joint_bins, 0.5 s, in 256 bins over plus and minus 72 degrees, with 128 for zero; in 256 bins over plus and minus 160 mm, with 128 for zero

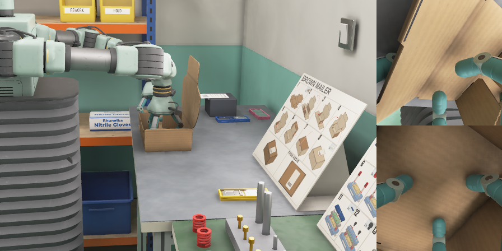R joints 87 -1 -103 76 -117 92 54, 493 77 767, -1 0 -100, -100 6 1, 70, tips 0 -43 146, 37 21 146, -37 21 146. L joints 79 56 -93 90 -102 82 -27, 503 299 766, -2 -32 -95, 84 -52 16, 41, tips 0 28 133, 26 -15 133, -24 -14 132. Torso joints 269. Base. Camera 214 -1596 1288, 21 94 -27, 98 -21 2

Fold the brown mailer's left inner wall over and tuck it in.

128 128 128 128 128 128 128 129 128 127 128 128 128 128 128 128 128 133 124 121 135 112 132 143 71 128 128 128 127 129 127 128 128 128 128 128 128 128
